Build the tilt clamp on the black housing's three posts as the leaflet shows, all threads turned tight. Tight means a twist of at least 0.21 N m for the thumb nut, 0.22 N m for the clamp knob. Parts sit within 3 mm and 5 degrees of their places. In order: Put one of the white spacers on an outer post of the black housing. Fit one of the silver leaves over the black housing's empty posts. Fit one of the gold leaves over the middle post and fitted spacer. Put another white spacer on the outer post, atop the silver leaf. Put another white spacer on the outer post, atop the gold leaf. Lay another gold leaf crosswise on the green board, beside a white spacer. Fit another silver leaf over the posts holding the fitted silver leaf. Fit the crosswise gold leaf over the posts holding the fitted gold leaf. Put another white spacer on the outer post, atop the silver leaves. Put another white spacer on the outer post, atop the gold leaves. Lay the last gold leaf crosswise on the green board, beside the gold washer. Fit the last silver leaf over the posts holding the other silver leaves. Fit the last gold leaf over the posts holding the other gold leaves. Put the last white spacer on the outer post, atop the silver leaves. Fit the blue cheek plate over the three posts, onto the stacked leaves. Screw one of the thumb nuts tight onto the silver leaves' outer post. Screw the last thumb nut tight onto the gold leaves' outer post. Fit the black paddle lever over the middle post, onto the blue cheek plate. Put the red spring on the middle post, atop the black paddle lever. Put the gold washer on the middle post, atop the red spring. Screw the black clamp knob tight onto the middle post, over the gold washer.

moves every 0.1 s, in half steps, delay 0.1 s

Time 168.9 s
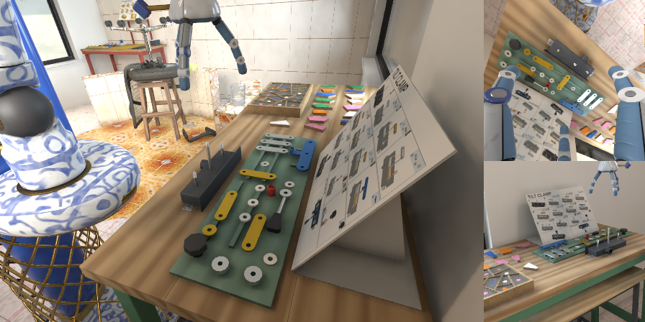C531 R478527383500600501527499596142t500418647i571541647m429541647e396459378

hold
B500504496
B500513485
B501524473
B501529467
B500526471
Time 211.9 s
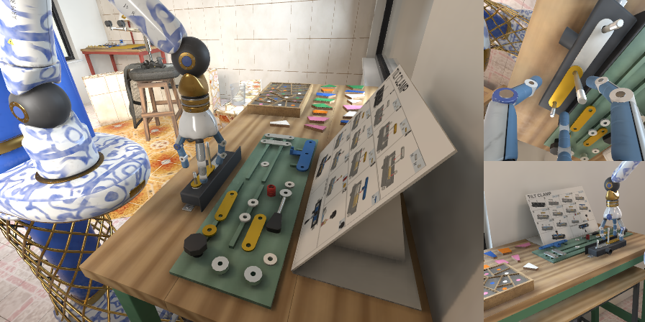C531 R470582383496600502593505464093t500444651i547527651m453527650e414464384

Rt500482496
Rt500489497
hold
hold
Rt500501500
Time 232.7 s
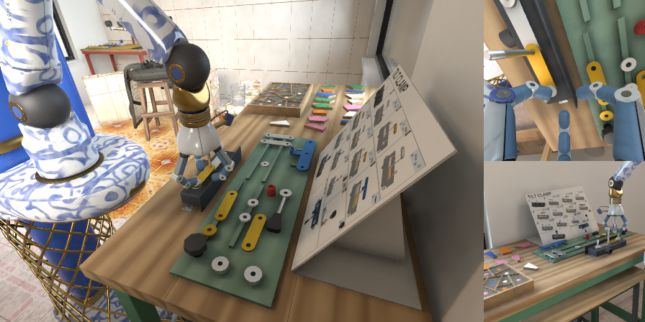C531 R474583368497599513521514403040t500471632i524514632m475514632e418466378

R550522474507554498500
R527520484503528497500
R508514495501508498500
hold
hold
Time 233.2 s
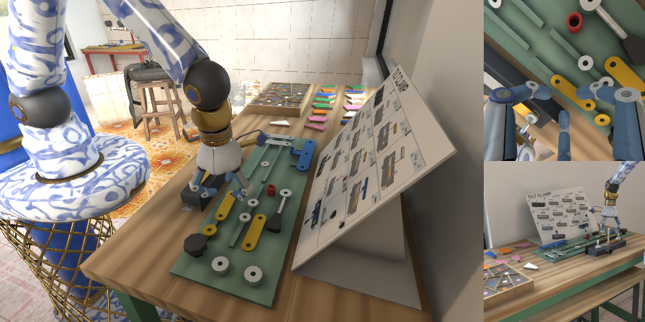C531 R485587363503598519481519404040t500471632i524514632m475514632e426472373

R499500502
hold
hold
hold
R501516498500506500500
R503530497500510500500e511512487
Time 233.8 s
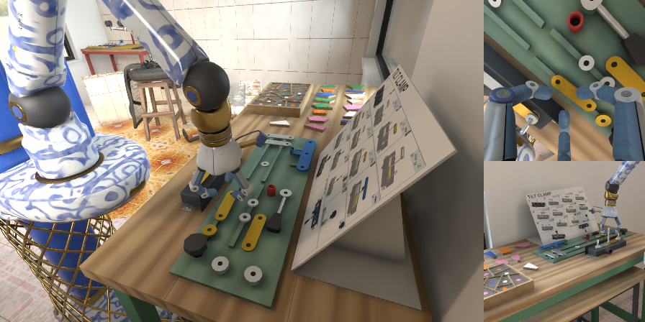C531 R486588363504598519480519404040t500471632i524514632m475514632e426472373

R503532497
R501526498
R498514499
R500504500
hold
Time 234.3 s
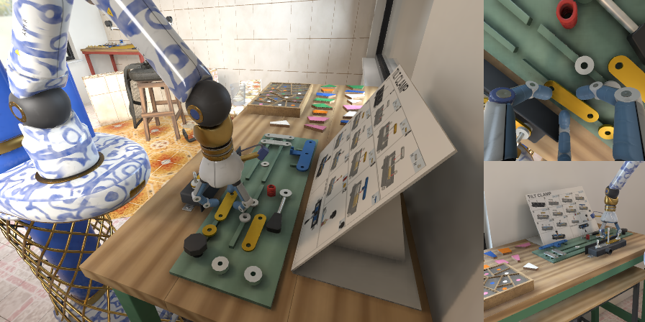C531 R486594362504598519477519405040t500471632i524514632m476514632e429475371

Rt500504500i498499500m502499500
Rt500506500i496498500m504498500
Ri496498500
Rt500504500i496498500m504498500
Ri496498500m504498500
Rt500502500i496498500m504498500
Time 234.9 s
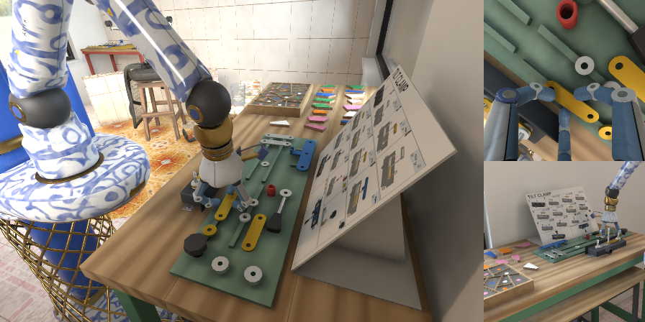C531 R486594362504598519477519405031t500477632i521512632m479512632e429475371

Rt500503500i496498500m504497500
Rt500503500i500501500m499500500
Rt500503500
Rt500504500i500501499m500501499
hold
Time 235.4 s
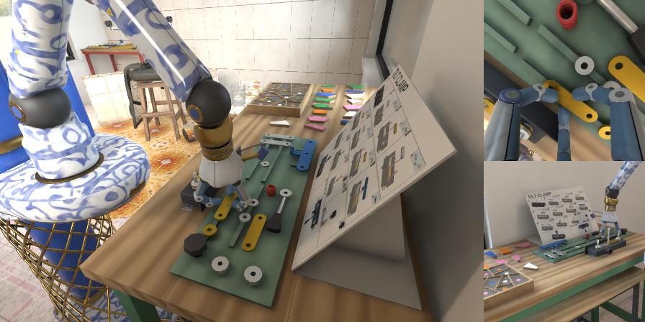C531 R486594362504598519477519405026t500481632i519511633m480511633e429475371

Rt500504500
Rt500503500
Rt500503500
Rt500503500
Rt500503500
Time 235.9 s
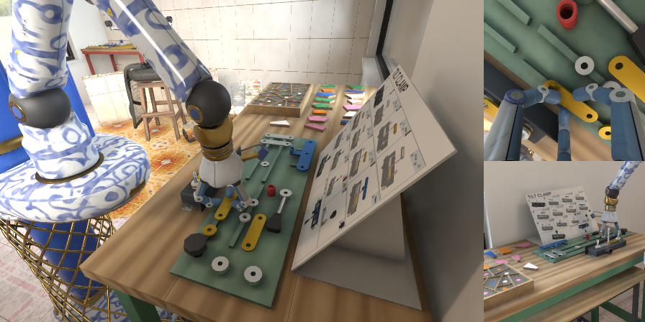C531 R486594362504598519477519405023t500487632i519511632m480511632e429475371

Rt500503500
Rt500504500
hold
Rt500504500
Rt500504500
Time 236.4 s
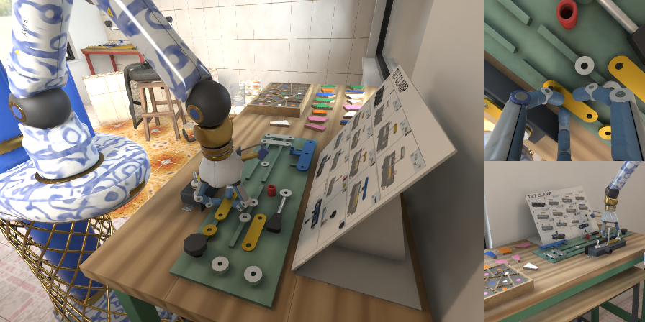C531 R486594362504598519477519405020t500492632i519511632m480511632e429475371

Rt500499500
Rt500500498i497498498m504498498
Rt500501498i495497497m506497497
Rt500503498i494497497
Ri493497496m507497496
Rt500502499i492497496
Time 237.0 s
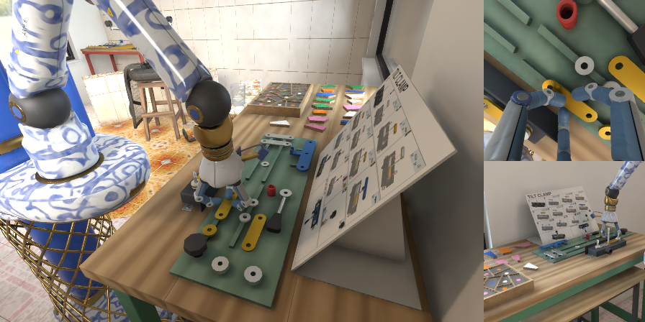C531 R486594362504598519477519405016t500494630i520510632m481509632e429475371

hold
hold
hold
hold
hold
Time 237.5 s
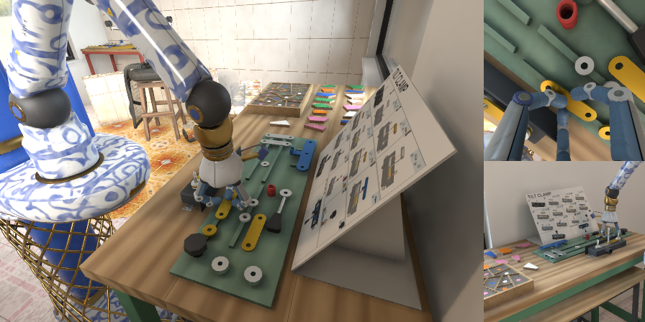C531 R486594362504598519477519405014t500496630i519508632m480508632e429475371

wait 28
R500498500
R500490500
R500480500
R498464499
R499452502
R504448506500490500500
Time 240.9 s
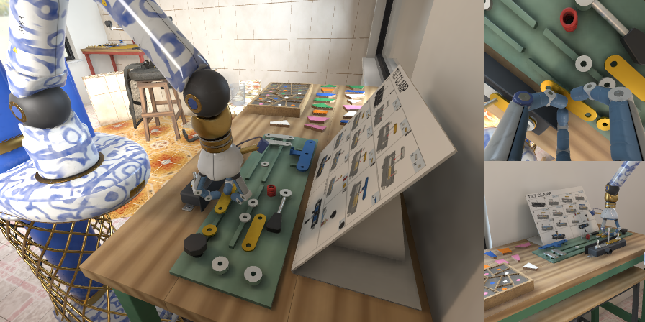C531 R486589362504598519477519405014t500496630i519508632m480508632e427473372

R508456514500476500500
R516476525500460500500
R522498534500446500500
R525512537499436502500
R526514539500434500500
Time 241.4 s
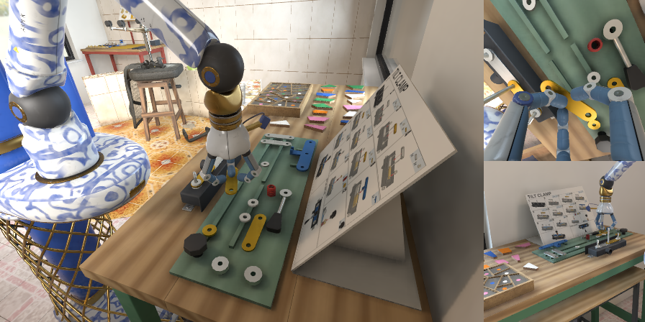C531 R490582368498598519510519402014t500496630i519508632m480508632e426472374

R525516541500434500500
R525518541500434500500
R526518539500434500500
R525516541500434500500
R523516541500436500500
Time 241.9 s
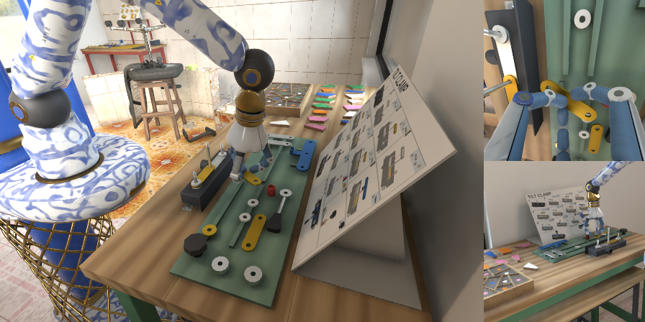C531 R497587380486598513570519431014t500496630i519508632m480508632e437480376

R525518541500436500500
R522518534500446500500
R516518527500456500500
R509520516502474501500
R504520506
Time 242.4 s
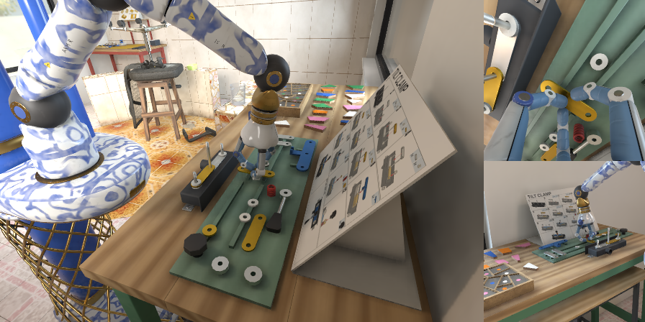C531 R501592388482598506593519468014t500496630i519508632m480508632e444486379

R500514500
hold
hold
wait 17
Rt500498500i494500497m507499497
Rt500489503i498502499m502502499
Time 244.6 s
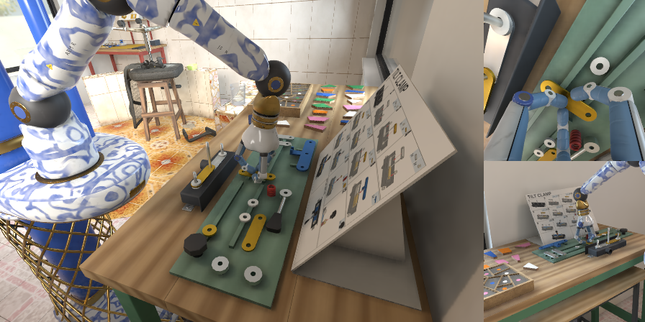C531 R502594389482598506593519469014t500496630i519508632m480508632e445488379

Rt500479503i504505500m497505500
Rt500478503i505506501m495506501
Rt500485501i506506501m494505501
Ri504503501m497502501
Ri502501500
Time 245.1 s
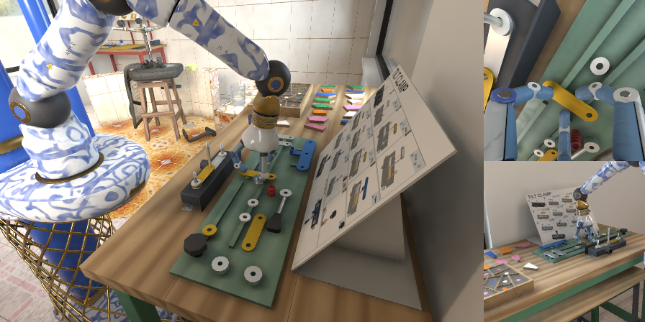C531 R502594389482598506593519469039t500473633i524514633m476514633e445488379

hold
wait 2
R500490500
R500474500
R500462500
R500460500
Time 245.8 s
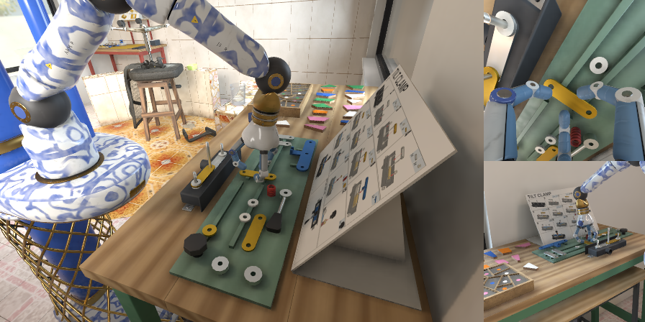C531 R502592389482598506593519469041t500472633i525514633m475514633e444487379

R500470500500498500500
R500486500
hold
hold
Rt500498502i501501502m498501502
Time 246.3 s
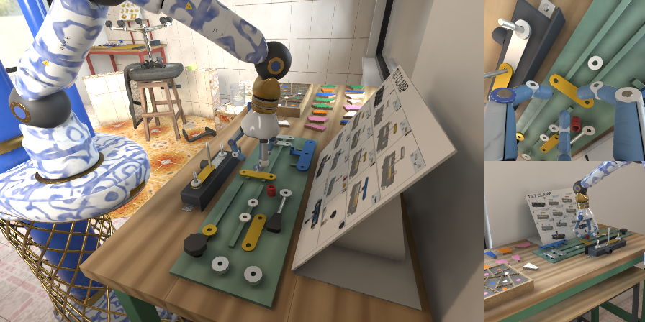C531 R502586388482598506593519470041t500472633i525514633m475514633e442484379

Rt500487509i511507510m488507509
Rt500469515i528516516m471516515
Rt500457512i538522512m462522512
Rt500460505i535520505m465520505
Rt500475499i522513499m478513499
Rt500488498
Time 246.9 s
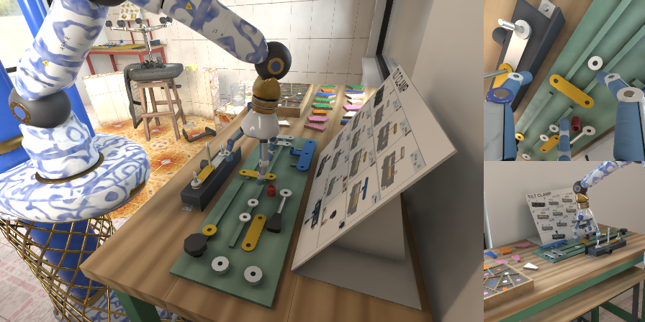C531 R502586389482598506593519470134t500425648i565538648m435537648e442484379

hold
hold
R499482502500502500500t500509500i495497500m505497500
R503468510498508499500t500514500i490494500m510494500
R517474536498532495500m510494500
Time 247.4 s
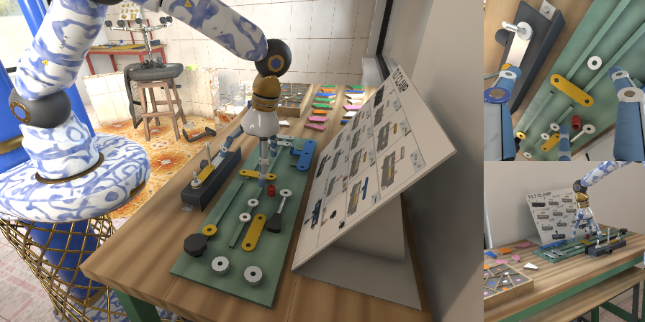C531 R502583389482598506593519469140t500423647i568539647m432539647e442484379

R529492566496558492500t500508499i492495499m509495499
R542504590495580492500t500506500i491495499m509495499
R546510602493590491500i491495500m509495500
R548512607492594493500t500505500i490494500m510494500
R549512610490596492500t500506500i490494500m511494500
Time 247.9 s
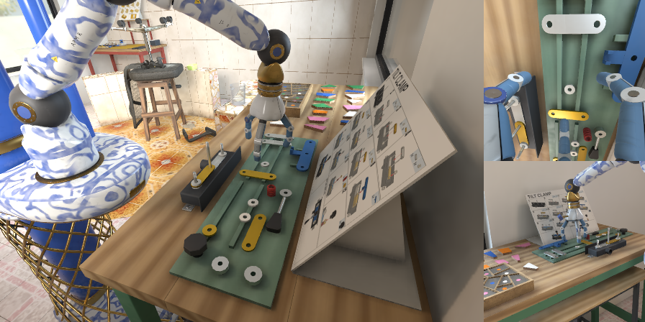C531 R512583410493599509555511418109t500436647i554531647m447531647e443484391

R550514608489596494500t500507500i490494500m510494500
R550512608489594496500t500508500i491495500m504498500
R544510595490582498500t500508500i496497500m504497500
R534510574492566499500t500508500i497498500m503498500
R521506546496542499500t500503500i499500500m501500500
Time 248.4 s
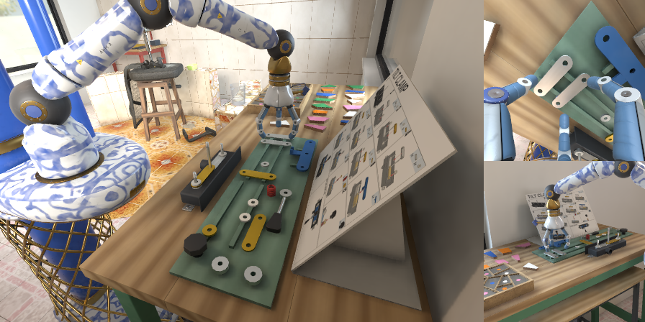C531 R524586437499600501477501403084t500447647i542524647m457525647e449496413

R511502523499520497500t500505500i489494499m511494499
R504500508499508497500t500502500i499500500m501500500
Rt500505499i495497499m505497499
Rt500502500i504502500m496502500
hold
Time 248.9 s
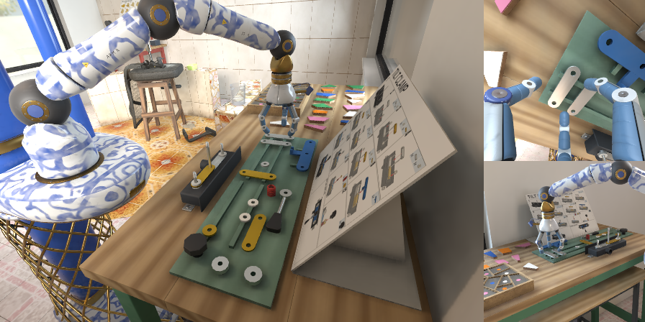C531 R526587442500600500462500407072t500453646i537521646m463522646e451502419

hold
R497514501
R497530503
R497534501
R500526500
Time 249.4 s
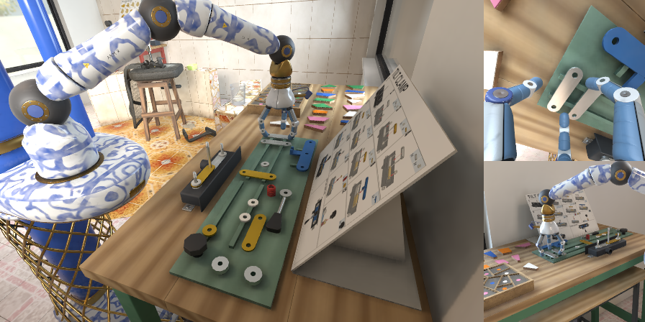C531 R526592442500600500462500407077t500453647i540523646m460523646e452503420

R500514500502500501500
hold
hold
Rt500503500i498499500m502499500
Rt500505500i496498500m504498500
Rt500505500
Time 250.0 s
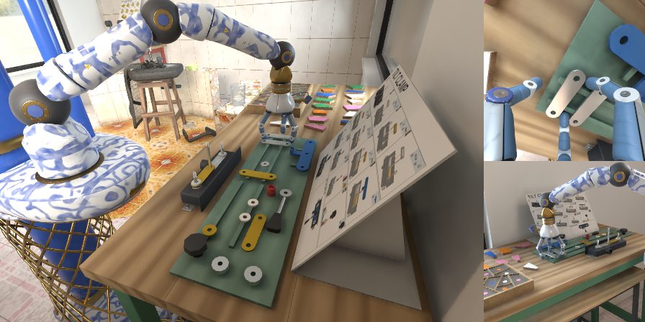C531 R526594443500600500462500407075t500455647i540523646m460523646e452504419

Rt500505500i496498500m504498500
Rt500505500i496498500m504498500
Rt500505500i496498500m504498500
Rt500505500i496498500m504498500
Rt500505500i496498500m500500501
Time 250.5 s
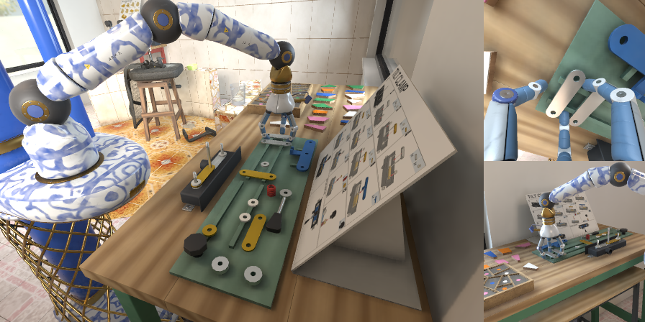C531 R526593442500600500462500407062t500462647i535520646m465520646e452504419

Rt500505500i496498500m499500500
Rt500505500i500500501
Rt500505500i501500500
Rt500505500
Rt500505500
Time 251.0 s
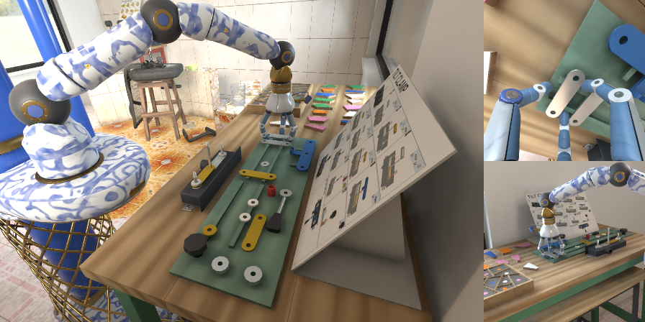C531 R526593442500600500462500407057t500470647i533519647m464520647e452504419

Rt500505500
Rt500505500
Rt500505500
Rt500505500
Rt500505500
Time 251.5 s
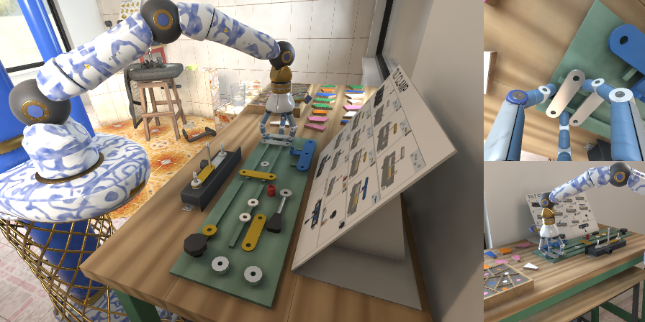C531 R526593443500600500462500407052t500477647i534519647m464520646e452504419

Rt500505500
Rt500506500
Rt500503499i497498500m503498500
Rt500505497i492495498m508495499
Rt500508495i488493497m512493497
hold
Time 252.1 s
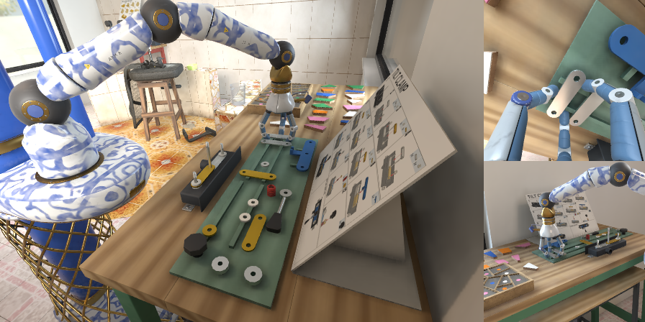C531 R526593443500600501462501407049t500481647i533519647m465520647e452504419

hold
hold
R500484500
R495468496500494500500e493480489
R471458474500470500500e478446473
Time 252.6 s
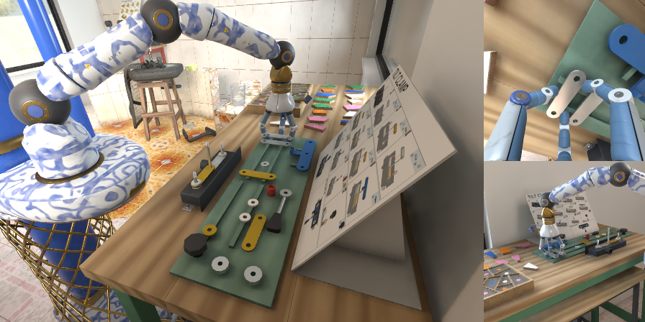C531 R526592442500600500462500407045t500482646i531519646m468519646e452504419

R446454450500444500500t500509497i496492498m503494499
R425450432500424500500
R415452424499412502500i498492498m501493499
R410454420499406502500
R410454420499406502500t500508496i499492498m501493499
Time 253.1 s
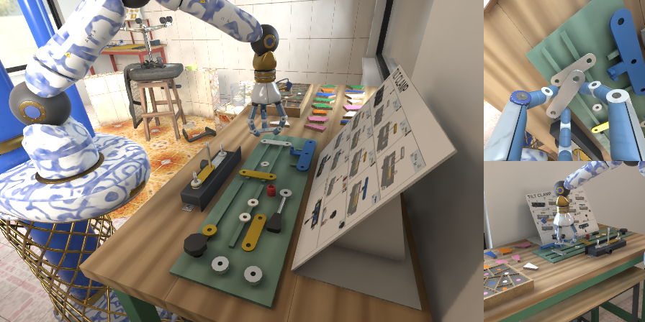C531 R511581429501600500515500401041t500481647i527518645m472519645e440483408

R410454420499406504500
R414456421499408504500
R425462432499422504500i499493499m500493499
R439470446499436504500
R461480467499460502500
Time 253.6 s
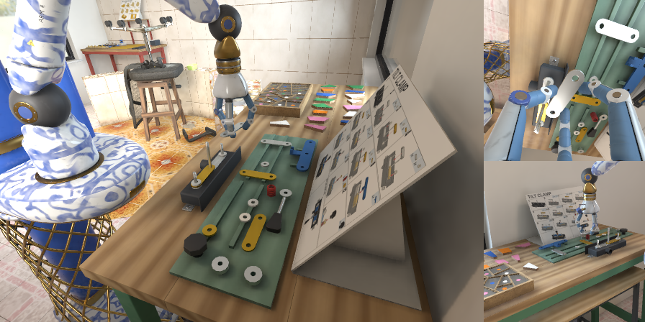C531 R486568407501600500587499450041t500479647i528516645m471517645e415464392

R480490484501480503500
Rt500510496i500493499m499494499
R501498498499498502500
hold
hold
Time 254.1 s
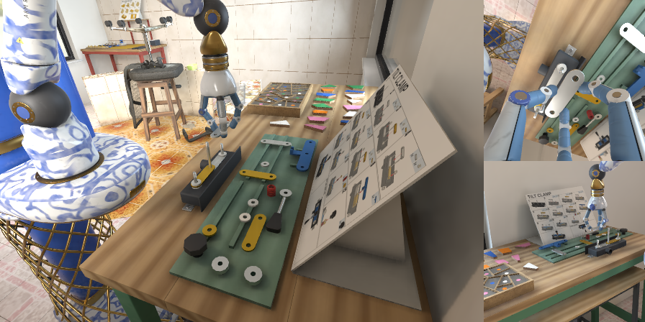C531 R483567404500600500593500463042t500479647i528516645m471517645e413463391

hold
R489500494499500497500
R481500489498500495500
R478500485496500494500
R481502489496502494500
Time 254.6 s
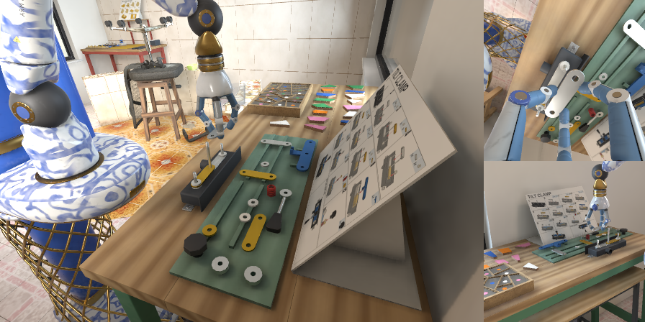C531 R480567402502600499593497463042t500479647i528516645m471517645e410462391

R486502493498500495500
R489502494
R495504496
R499506497
R500508500
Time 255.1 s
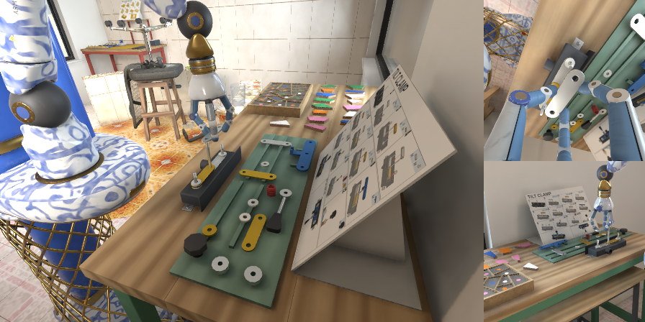C531 R477568400505600497593494463042t500479647i528516645m471517645e406461392

R500508500
R500506500
hold
hold
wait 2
R500508500
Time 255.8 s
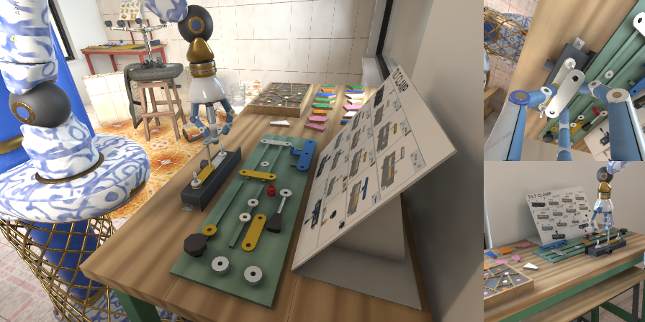C531 R477569400505600497593494463042t500479647i528516645m471517645e407461392

R499518502
R499518502
R500512500501502498500
hold
R498502499500500500500
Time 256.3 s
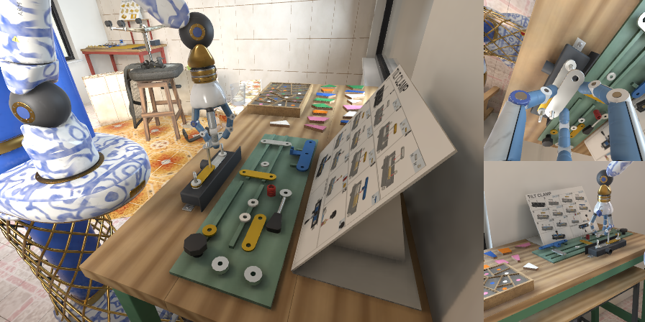C531 R477573400506600497593494463042t500479647i528516645m471517645e409462392

R500500500
hold
hold
hold
R500510500
R500520500
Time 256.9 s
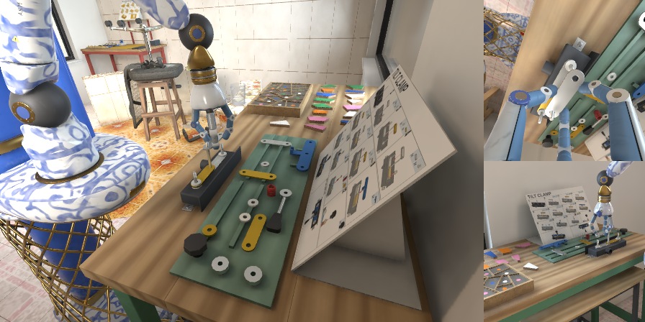C531 R477573400506600497593494463042t500479647i528516645m471517645e409462392

R501524498
R498524499
R500518500
R500512500
hold
